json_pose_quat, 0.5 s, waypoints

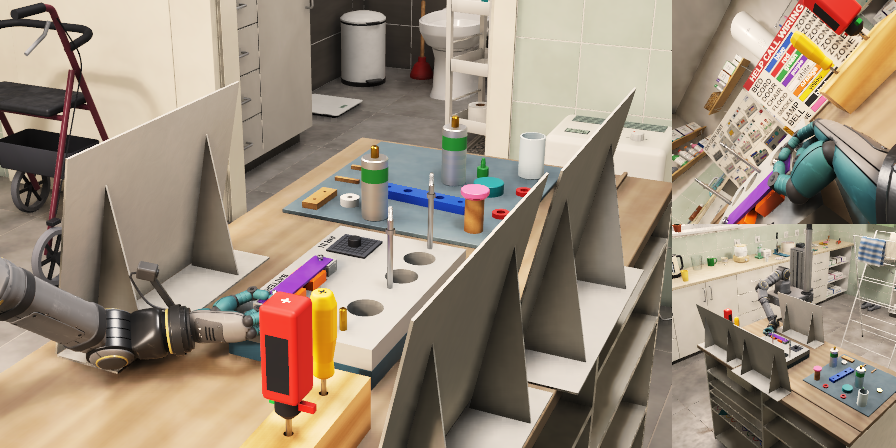R 559 399 83, 32 93 14, 95 -32 -7, 0, tips 15 30 91, 16 45 92, 6 37 56. Base. Camera 1189 -612 689, -43 81 -39, 89 46 -1
{"arm": {"position": [0.559, 0.399, 0.083], "rotation": [0.459, -0.545, -0.361, -0.601], "gripper": 0.000, "thumb": [0.015, 0.030, 0.091], "index": [0.016, 0.045, 0.092], "middle": [0.006, 0.037, 0.056]}, "base": [0.000, 0.000, 0.000]}

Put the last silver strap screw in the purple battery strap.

{"arm": {"position": [0.559, 0.399, 0.082], "rotation": [0.459, -0.546, -0.360, -0.601], "gripper": 0.010, "thumb": [0.014, 0.025, 0.090], "index": [0.014, 0.055, 0.092], "middle": [0.005, 0.037, 0.063]}}
